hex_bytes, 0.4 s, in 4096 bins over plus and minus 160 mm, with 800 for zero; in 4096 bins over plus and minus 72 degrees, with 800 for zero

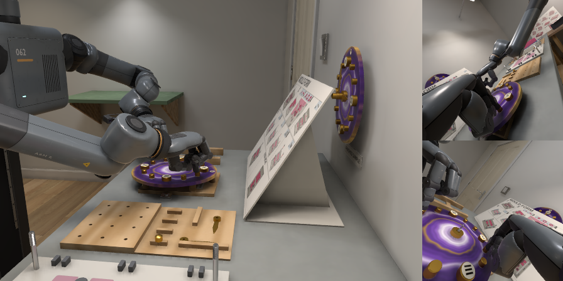R -32 265 774, 38 85 36, 61 -52 59, 0, tips 23 44 81, 23 46 123, 6 44 75, -13 40 67. L -151 266 883, 27 85 -44, -46 52 72, 0, tips 23 -44 81, 23 -47 124, 6 -44 75, -13 -40 67. Base. Camera 313, 0 25 97, 100 0 0

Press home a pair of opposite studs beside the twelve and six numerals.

800800800800800800FFF80080080080080080080080080080080080080282F852800800800FFF8008008008027EE808800800800800800800800800800
